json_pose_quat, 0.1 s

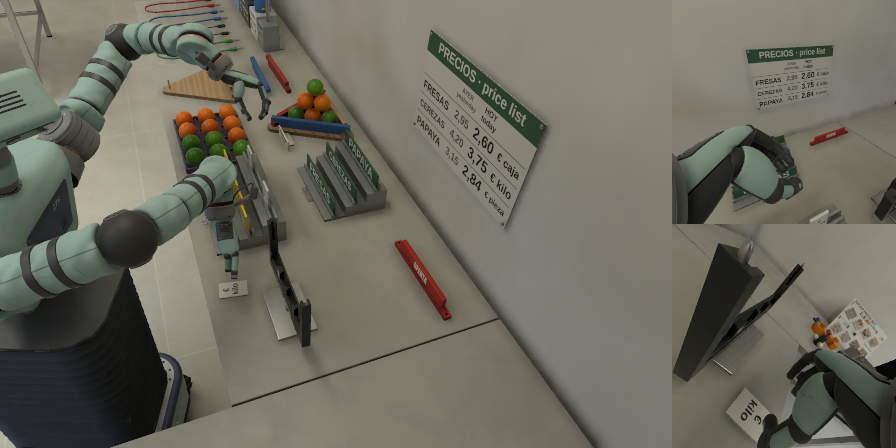R 490 -10 85, 0 0 -100, 21 -98 -1, 34, tips 13 8 93, 13 71 93, 5 37 62. L 522 264 300, 23 -60 -77, -94 -35 0, 16, tips 13 -25 104, 18 -54 105, 3 -54 105. Base. Camera 673 -721 922, 4 71 -70, 100 -1 5
{"right": {"position": [0.490, -0.010, 0.085], "rotation": [0.002, -0.995, -0.103, 0.001], "gripper": 0.034, "thumb": [0.013, 0.008, 0.093], "index": [0.013, 0.071, 0.093], "middle": [0.005, 0.037, 0.062]}, "left": {"position": [0.522, 0.264, 0.300], "rotation": [0.196, 0.772, -0.535, 0.281], "gripper": 0.016, "thumb": [0.013, -0.025, 0.104], "index": [0.018, -0.054, 0.105], "middle": [0.003, -0.054, 0.105]}, "base": [0.000, 0.000, 0.000]}

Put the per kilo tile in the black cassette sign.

{"right": {"position": [0.489, -0.010, 0.070], "gripper": 0.033, "thumb": [0.013, 0.008, 0.092]}, "left": {"middle": [0.003, -0.054, 0.106]}}
